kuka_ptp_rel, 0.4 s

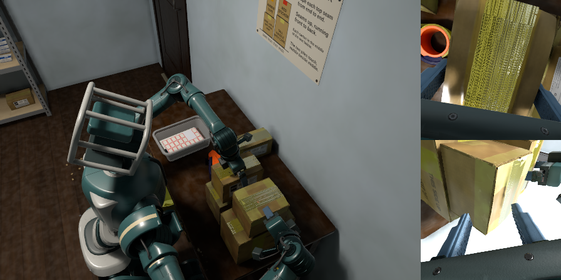R joints 124 90 -101 102 -39 79 6, 398 -330 1044, 26 79 -56, -34 61 71, 58. L joints 119 1 -95 90 -76 86 88, 413 -80 972, 25 1 -97, 1 -100 -1, 110. Torso joints 261. Base. Camera 43 -683 1895, 28 63 -73, 91 -42 -2

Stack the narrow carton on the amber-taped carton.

R: PTP_REL {A1 0.02, A2 -0.04, A3 0.02, A4 0.00, A5 -0.01, A6 0.00, A7 0.05}
L: PTP_REL {A1 3.65, A2 3.12, A3 2.86, A4 -4.55, A5 2.02, A6 4.96, A7 -6.65}
